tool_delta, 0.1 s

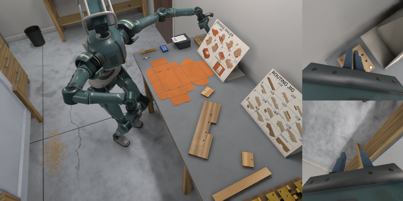R -178 1028 717, -1 100 0, 37 0 93, 41. L 407 1062 1650, 50 86 -9, -44 17 -88, 6. Base. Camera 1176, -6 76 65, 100 8 0

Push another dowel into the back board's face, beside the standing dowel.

R500500500 L516503471498501543494 B500500500
